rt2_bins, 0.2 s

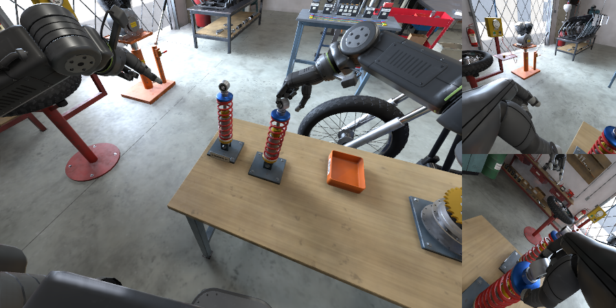R 608 -55 309, 1 11 -99, 10 99 11, 26, tips 13 12 104, 14 65 105, 5 36 63, -8 34 55, -18 33 50. L 537 302 401, 52 -45 -73, -66 -75 0, 43, tips 13 0 104, 13 -75 107, 5 -36 62, -8 -34 55, -18 -33 50. Base. Camera 129 17 615, 65 13 -75, 20 -98 0

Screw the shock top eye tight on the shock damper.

0 133 127 128 119 129 128 165 128 128 128 128 129 128 128 128 128 128 128 128 128 128 128 128 129 128 128 128 128 118 128 128 128 128 128 128 128 128 128 128 128 128 128 128 128 128 128 128
